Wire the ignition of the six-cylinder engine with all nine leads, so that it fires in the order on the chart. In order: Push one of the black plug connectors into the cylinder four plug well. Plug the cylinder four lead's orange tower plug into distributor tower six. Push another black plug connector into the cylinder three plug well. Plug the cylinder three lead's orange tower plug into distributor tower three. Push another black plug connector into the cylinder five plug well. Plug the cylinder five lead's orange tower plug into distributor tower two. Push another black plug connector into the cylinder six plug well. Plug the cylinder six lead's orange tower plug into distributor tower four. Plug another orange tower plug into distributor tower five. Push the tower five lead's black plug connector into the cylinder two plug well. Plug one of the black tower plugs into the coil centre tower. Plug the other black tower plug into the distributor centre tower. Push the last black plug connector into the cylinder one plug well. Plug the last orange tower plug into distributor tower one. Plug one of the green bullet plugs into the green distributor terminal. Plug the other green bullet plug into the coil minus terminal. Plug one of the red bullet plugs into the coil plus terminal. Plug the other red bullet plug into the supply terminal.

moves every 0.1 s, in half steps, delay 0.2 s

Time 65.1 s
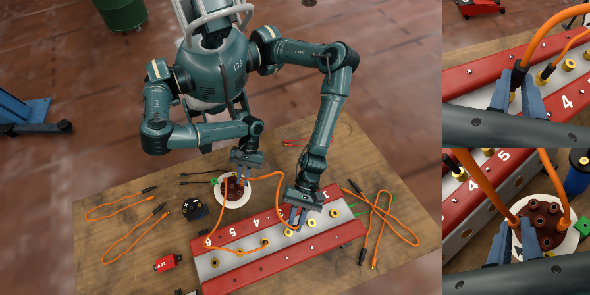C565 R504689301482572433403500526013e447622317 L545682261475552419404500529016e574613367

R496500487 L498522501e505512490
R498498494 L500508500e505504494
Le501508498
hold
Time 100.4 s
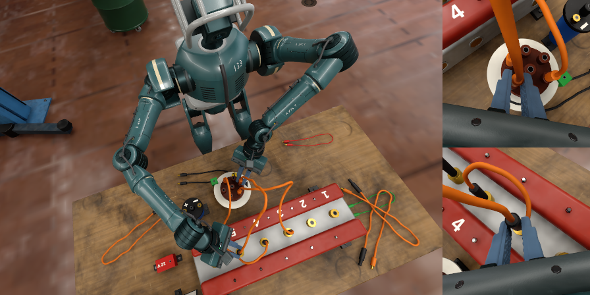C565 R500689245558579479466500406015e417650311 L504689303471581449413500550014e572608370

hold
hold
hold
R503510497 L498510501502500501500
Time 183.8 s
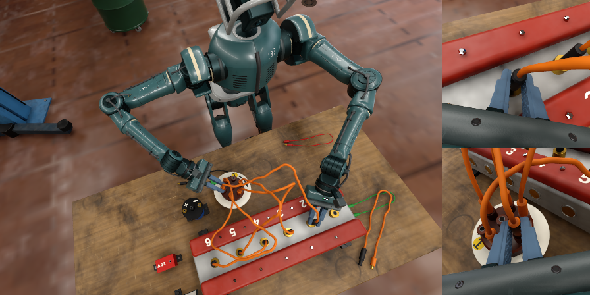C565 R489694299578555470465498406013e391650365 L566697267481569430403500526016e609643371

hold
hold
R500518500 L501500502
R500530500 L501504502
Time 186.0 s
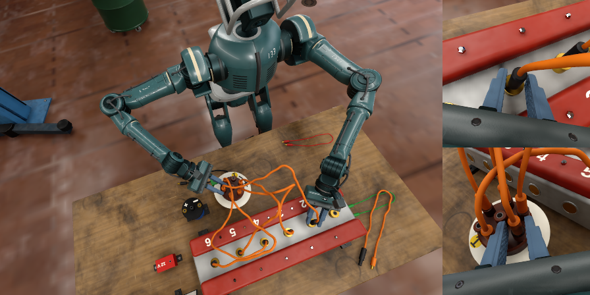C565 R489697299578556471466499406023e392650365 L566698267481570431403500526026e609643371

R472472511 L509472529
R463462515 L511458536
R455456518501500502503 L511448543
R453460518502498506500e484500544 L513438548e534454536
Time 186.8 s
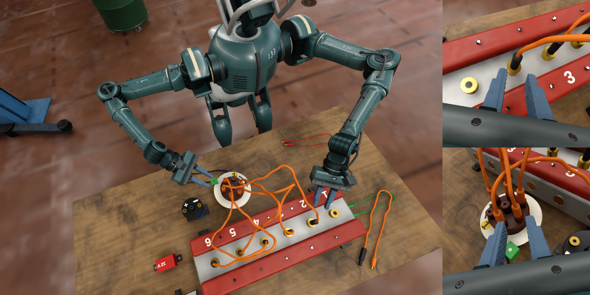C565 R475685304576559471466498406026e387649378 L570681281481570431403500526026e620631381

R476528509505494536500 L486460552502510499500
R475528508507494536500 L465482558500520500500e519486530
R475526508507494536500 L446498564500528500500
R473526508505492536500 L435510568501532498500
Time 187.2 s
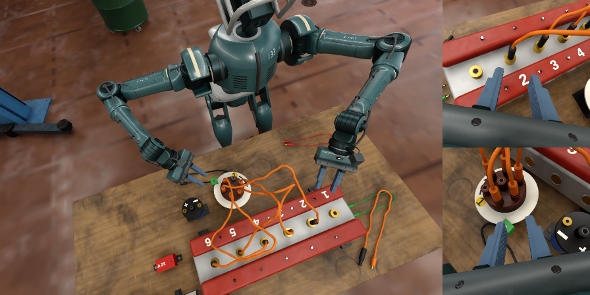C565 R469689307562575477472494404026e387648377 L570669292479570431404500529035e626625390

R473526508505492536500 L429512569501534498500
R475526508505492536500 L429514569499534498500
R473526508505494536500 L429514569500534500500e501500504
R473524508505494536500 L427514570502534499500
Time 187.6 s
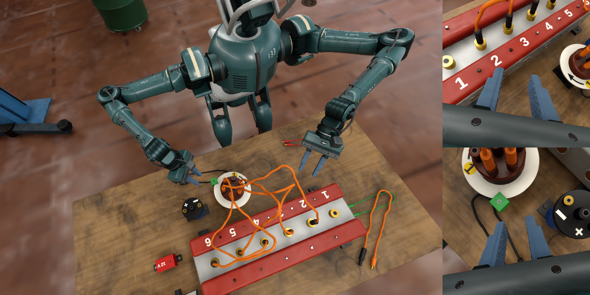C565 R464694308541590483480491402026e389648371 L557670306466570438413502550035e629625394

R473522508504494534500 L426514573501534498500
R473522508505492536500 L428514572501534498500
R473524508507492536500 L432514571500534500500
R473522508507494536500 L438512565500532500500e490500486
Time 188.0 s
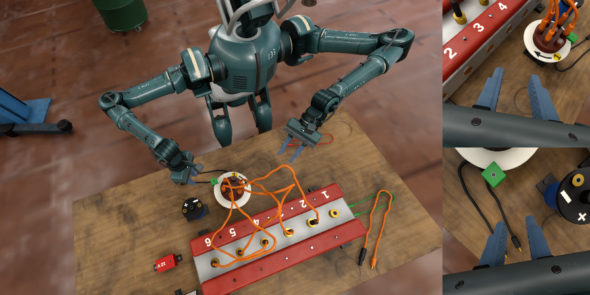C565 R458699310517598488487490401026e391649365 L542673322452571448428503570035e629625394

R471522509505494536500 L443510555502526499500
R471520509505492536500 L459508537502518499500
R473520506504492534500 L477506521500510500500
R473520506505494536500 L490502509500506500500
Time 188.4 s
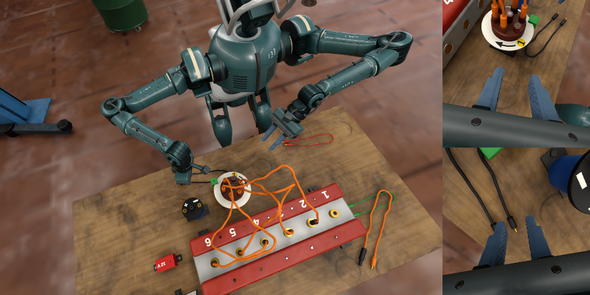C565 R452704312491599492495492400026e395650359 L528675335442571460446503584035e626625390

R473520508505494536500
R473518508505494536500
R475520508506492534500
R478526504504494528500
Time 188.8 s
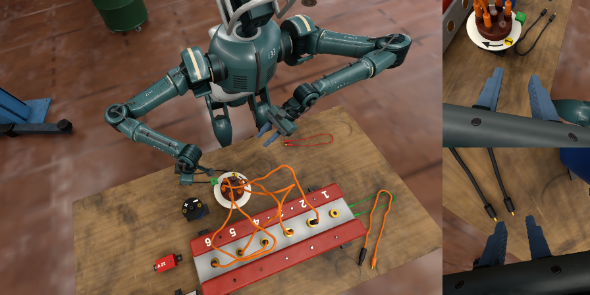C565 R446708313466594494502495400026e399651353 L525676338440571464450503587035e625626389

R485532505503496522500e517506480
R491542505502498514500
R496544501 L500500500
R498538501501500502500
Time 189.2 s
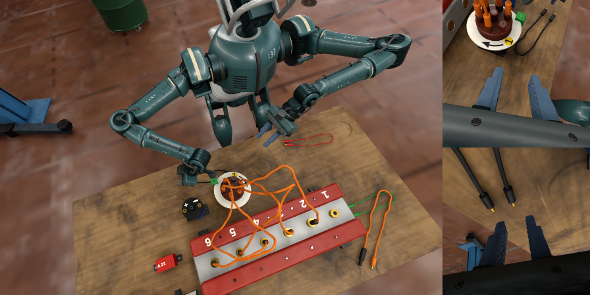C565 R441713315447584495508499400026e403653348 L525676338440572464450503587035e625626389

R500524500
R500512500
R500504500
hold
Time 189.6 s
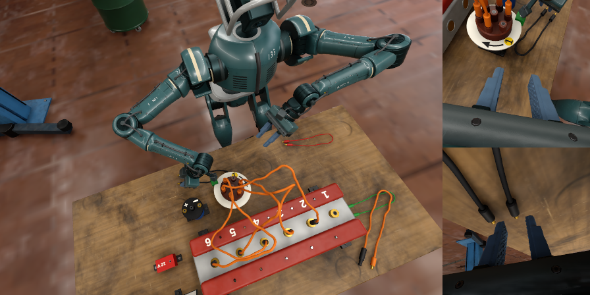C565 R440721315444583495508500400026e405656346 L525676338440571464450503587035e625626389

hold
R498506501
R496516501
R494524502501500502500
R496526499
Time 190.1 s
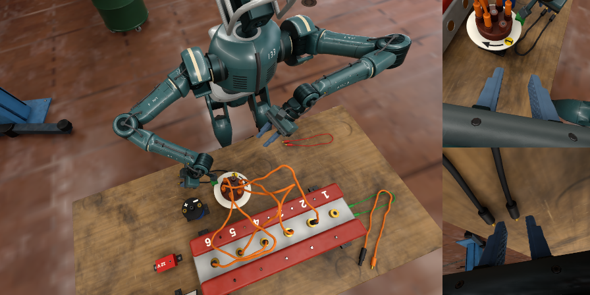C565 R440721315444583495508500400026e405656346 L525676338440571464450503587035e625626389

R498522499
R500516500
hold
hold
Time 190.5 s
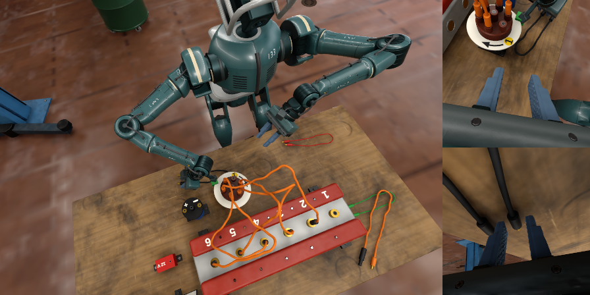C565 R439727315443582496508500400026e405657346 L525676338440571464450503587035e625626389

R500500500500500500473
hold
hold
hold
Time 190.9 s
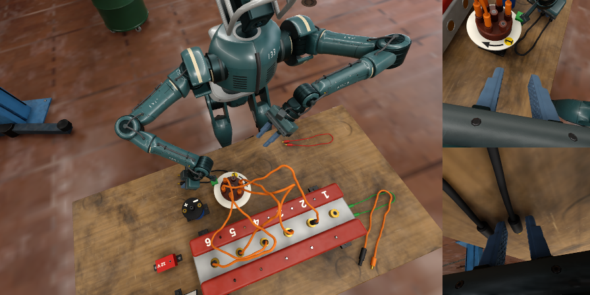C565 R439728315443582496508500400021e405658346 L525676338440571464450503587035e625626389

hold
hold
R500490500 L498500509
R500478500 L494500521
R501462502 L486498544
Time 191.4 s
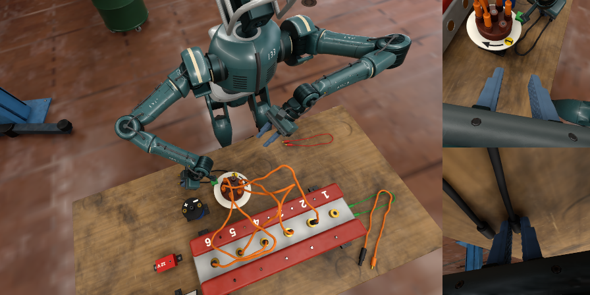C565 R439727315443582496508500400013e405658346 L525676338440571464450503587035e625626389

R501448504499500498500 L479498563500500500535
R505444511500500492500 L477498570e495476506
R510450520501500483500 L480500565
R516458531503500474500 L485500546
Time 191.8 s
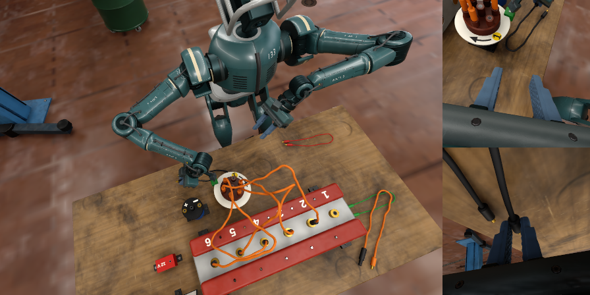C565 R440718316445583495508500400013e404656347 L522676349440571463450503587042e625624390

R522462537503500470500 L489500526
R528464537504498465500
R531462534504498463500
R532460530504500463500
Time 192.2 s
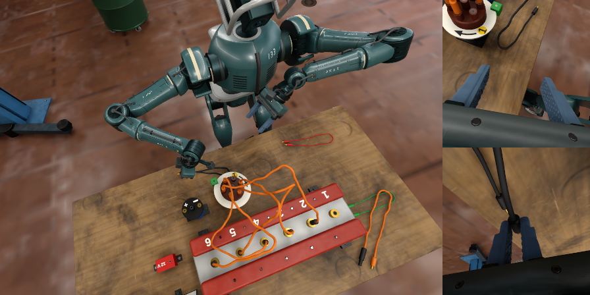C565 R444709322462592497508500400013e398652355 L519676357440571463450503587070e624621390

R533458526504500463500
R537458520504500463500
R539456518504500463500
R543454516504500463500
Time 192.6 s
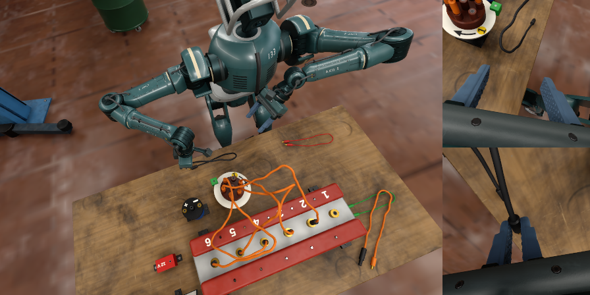C565 R451701328488599499509500400013e392649364 L519676357440571463450503587070e624621390

R544452514503500461500
R546452513505498461500
R547454509504498463500
R549456504504500463500
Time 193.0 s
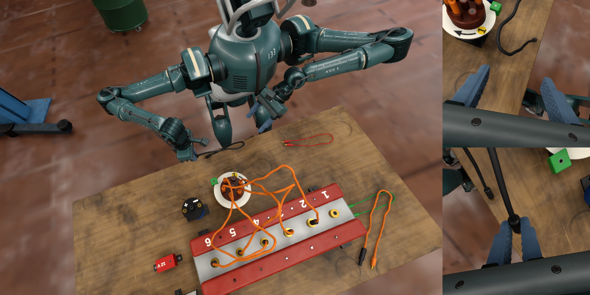C565 R460691332516599501508500400013e389648371 L519676357440571463450503587070e624621390

R548456500504500463500
R548456494504500463500
R548454487504500463500
R547454484503500461500
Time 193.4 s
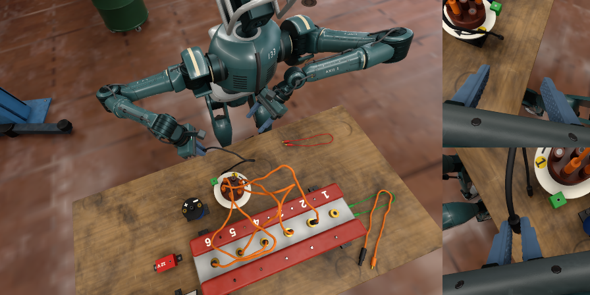C565 R471681332542591503508500400013e388648373 L519676357440571463450503587070e624621390

R547456482503498461500
R546458480504500463500
R546460478504500463500
R541464477502500466500
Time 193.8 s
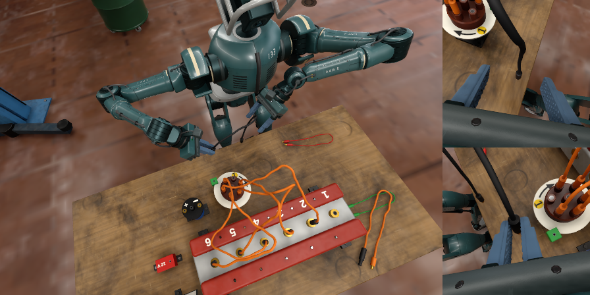C565 R481672329565576506509500400013e389647372 L519676357440571463450503587070e624621390

R535470477502500472500
R524478482502500480500
R514488490500500487500
R505494496500500494500
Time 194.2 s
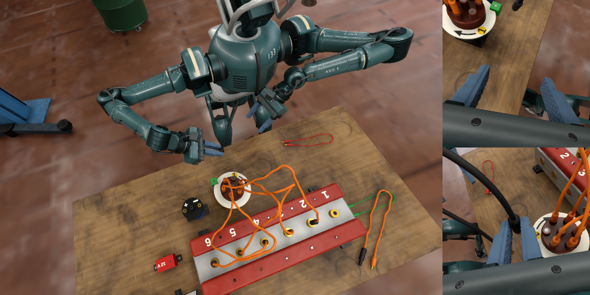C565 R489665324580559507509500400013e390648369 L519676357440571463450503587070e624621390

hold
hold
hold
hold
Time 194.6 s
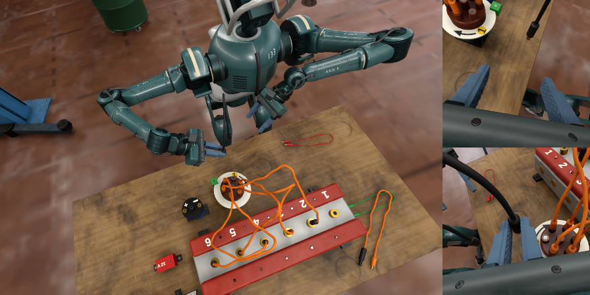C565 R490664323583556507509500400013e390648368 L519676357440571463450503587070e624621390

hold
hold
hold
hold
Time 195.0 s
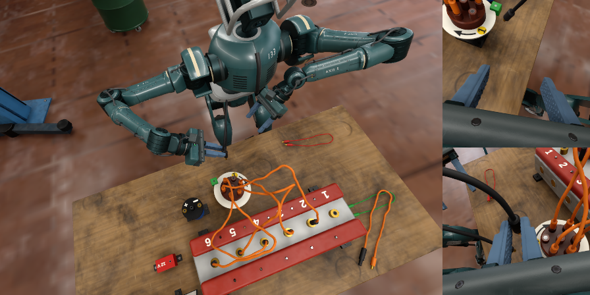C565 R490664323582556507509500400013e390648368 L519676357440571463450503587070e624621390

hold
hold
hold
hold
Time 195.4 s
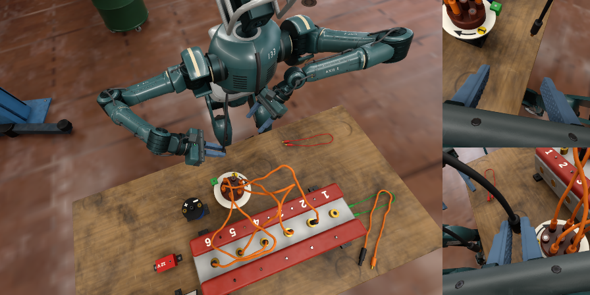C565 R490664323582556507509500400013e390648368 L519676357440571463450503587070e624621390

hold
hold
hold
hold
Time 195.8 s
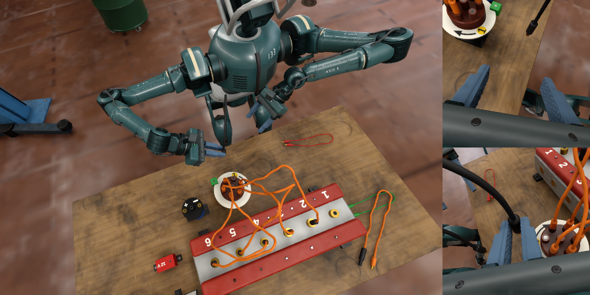C565 R490664323582556507509500400013e390648368 L519676357440571463450503587070e624621390

hold
hold
hold
hold
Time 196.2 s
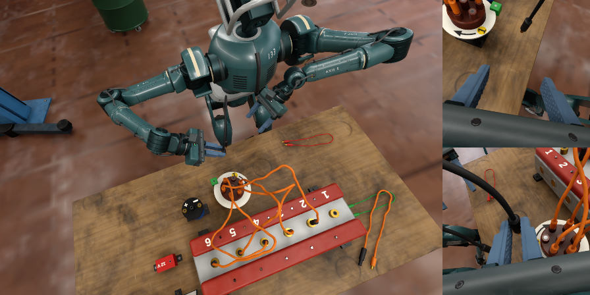C565 R490664323582556507509500400013e390648368 L519676357440571463450503587070e624621390

hold
hold
hold
hold
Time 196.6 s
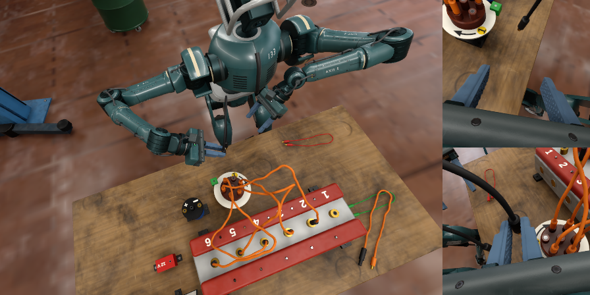C565 R490664323582556507509500400013e390648368 L519676357440571463450503587070e624621390

hold
hold
hold
hold
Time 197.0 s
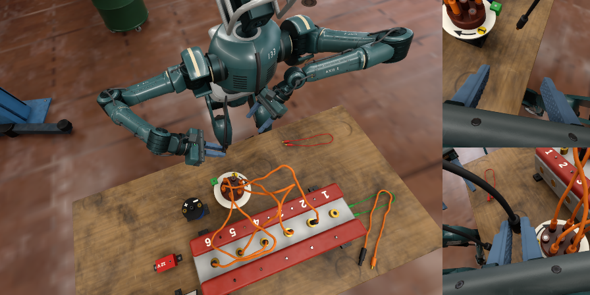C565 R490664323582556507509500400013e390648368 L519676357440571463450503587070e624621390

hold
hold
L493504496498500499465
L482508489494500495500
L465518475491498490500
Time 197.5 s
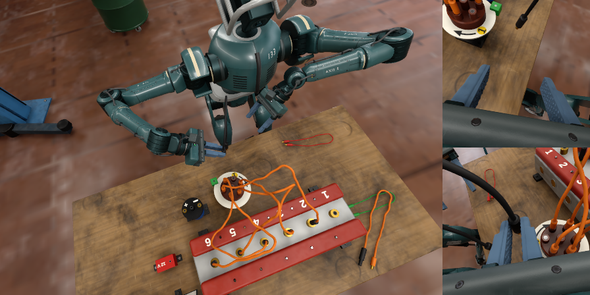C565 R490664323582556507509500400013e390648368 L519676357440571463450503587070e624621390

L450526465488498487500
L439530458485500486500
R500500500 L437528458486500488500e414498442
L443522463489498491500
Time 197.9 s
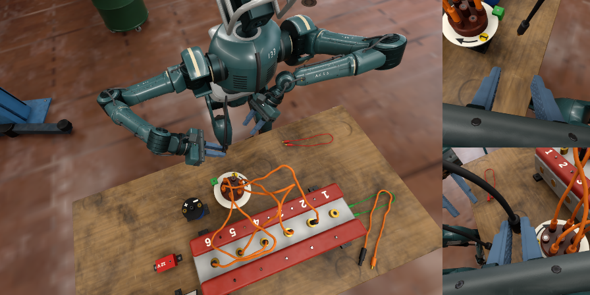C565 R490664323582556507509500400013e390648368 L512679352445572458450511586038e614621381

L451516469
L466510479498500499500
L479506487
hold
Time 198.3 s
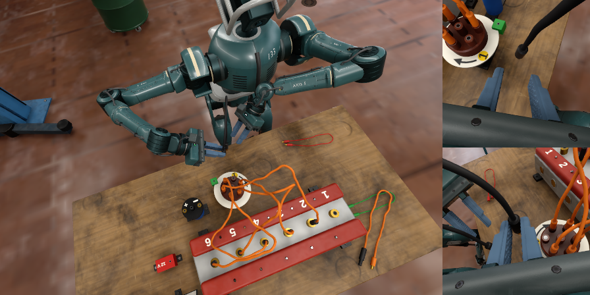C565 R490664323582556507509500400013e390647368 L500684344450573453451521584035e598621371

hold
hold
L500500500
L498500499
L494496495498500501500
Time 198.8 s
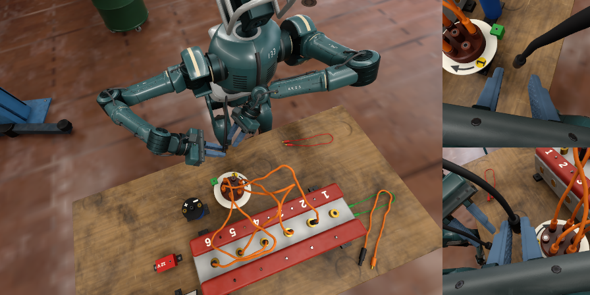C565 R490664323582556507509500400013e390647368 L497685343450573452451522584035e596622369

L489494493497500503500
L484496488495502504500
L481498487495502504500
L482504489
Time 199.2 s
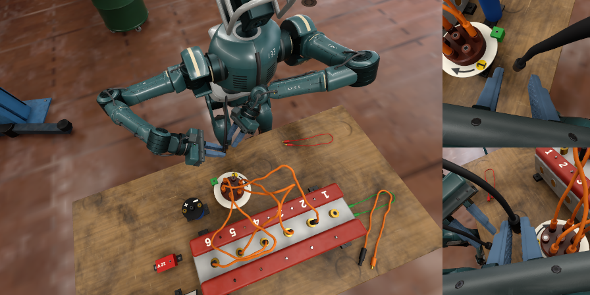C565 R490664323582556507509500400013e390647368 L496684342450572451451522584035e595623369

L485508492
L489510493
L493508496
hold
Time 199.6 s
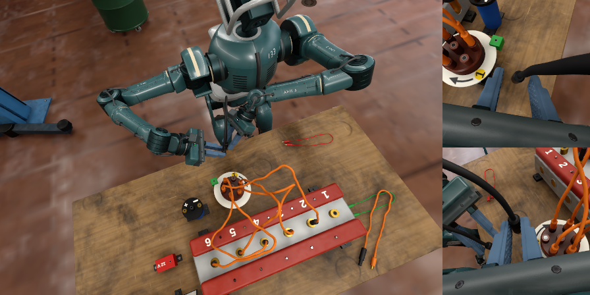C565 R490664323582556507509500400013e390647368 L492685339448570450451524584035e592625367

hold
L500500500500500500465
hold
hold
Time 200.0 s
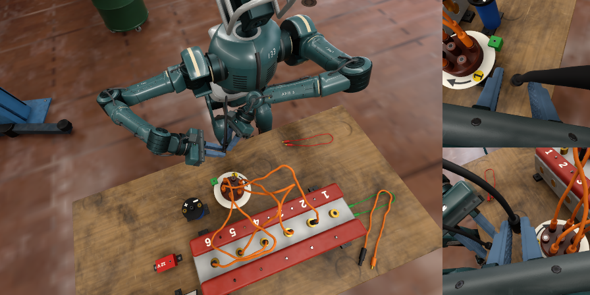C565 R490664323582556507509500400013e390647368 L491686339448570450451524584035e591626367

hold
hold
hold
hold
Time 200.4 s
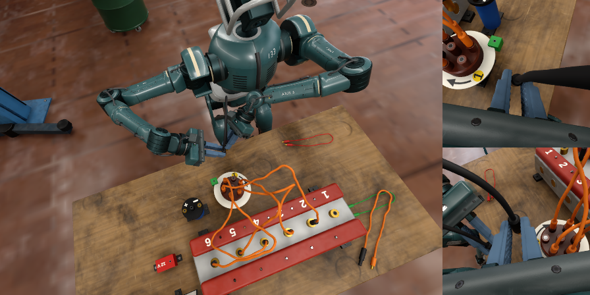C565 R490664323582556507509500400013e390647368 L491686339448570450451524584014e591626367

hold
R497500503500502500500 L505494503
R491502505498504501500 L511490503500498500500
R483504505497508503500 L516484504502492501500
R473508500497514503500 L517484501505486503500
R464516490497518503500e486508542 L517488493505478503500e497488505
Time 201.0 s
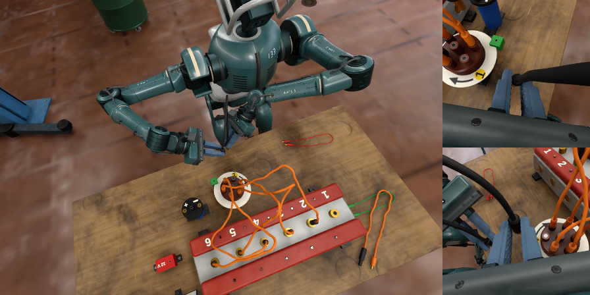C565 R489664324582557505507499400013e389647370 L493685339449570450450523583013e592625367

R456522480495518504500 L512492484507470504500
R457524467495520504500 L509494481507468504500
R460526458497520503500 L508496479509468503500
R463526453498520501500 L507498475509466503500
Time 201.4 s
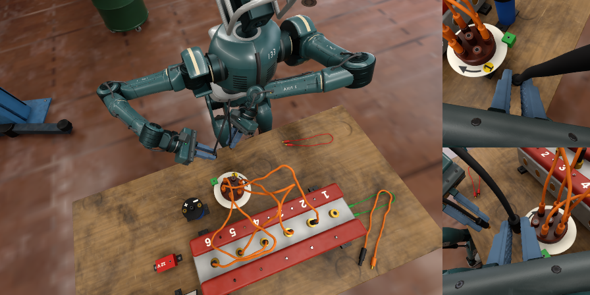C565 R481668321581559493494496400013e387648378 L496682337456571445435518574013e592623368

R464524450498522501500 L506498473508466506500
R464520450498522499500 L506496471508466506500
R464516450498522499500 L509494466507468504500
R465516452499520498500 L507494460507470504500e476494497
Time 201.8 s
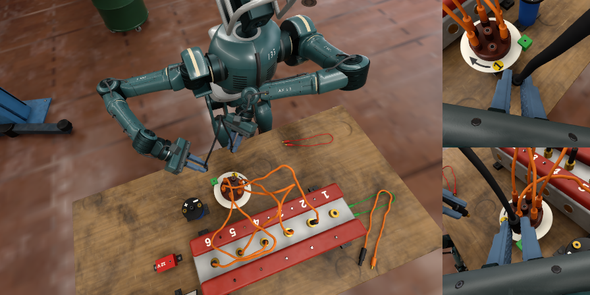C565 R473673311578559479479494403013e386648382 L497682332468573440418511557013e588623367

R465514452501520496500 L506492457507470504500
R466514450501520496500 L505492455509470503500
R465516448501522496500 L505498455509474503500
R467518447503522495500 L501508456507476504500
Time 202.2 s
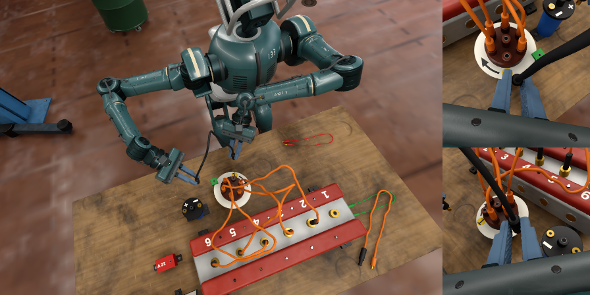C565 R466676300575557467464494407013e385648382 L499680323480577439407505537013e583623366

R470518450503522495500 L499516456507478504500
R478518454503520495500 L494520460505484503500
R483520459503516495500 L495522462502490501500
R491522469503512495500 L494516460
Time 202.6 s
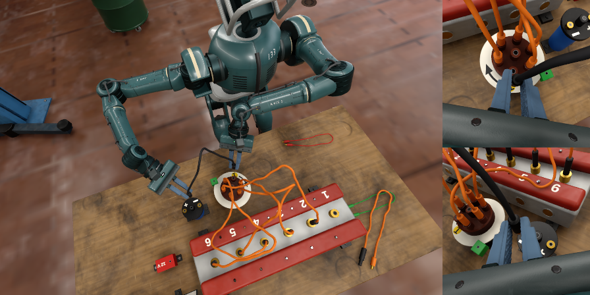C565 R459680289571556457450497414013e386648380 L499682314488580441402501521013e578626364

R496524480501508496500 L492512459501498502500
R499524490 L492508461e482508497
R499522496500502500500 L494506466
R500516500 L496504474
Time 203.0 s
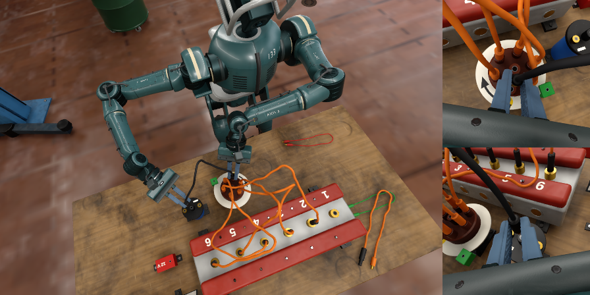C565 R457685284569554452443500418013e387648378 L497686305490581442401500517013e573630362

R500510500 L497504484
hold
R500502500 L501500496
hold
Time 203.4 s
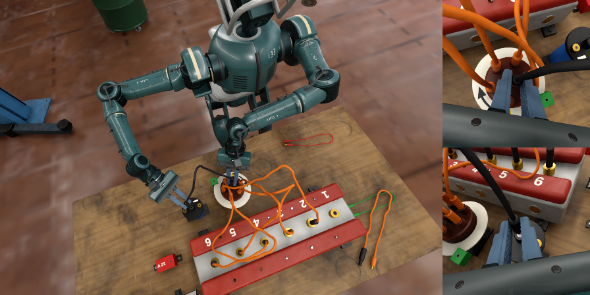C565 R457688283569554451442500418013e387648377 L496687301490581442402500517013e570632362

hold
R504510499 L500508494
R506518498 L500514492
R504518499 L500516494
R499514498 L499514498
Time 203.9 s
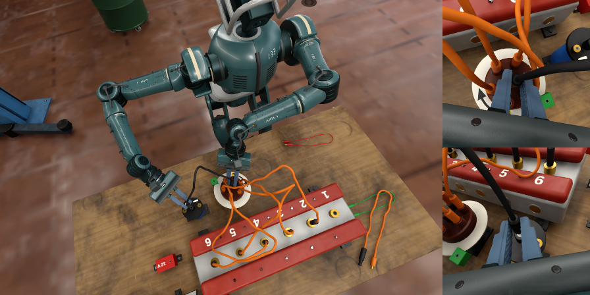C565 R458690283569554452443500418013e387648377 L497688300490581442402500517013e570632362

R500514500 L500516500
R500514500 L500516500
R500510500 L500512500
hold
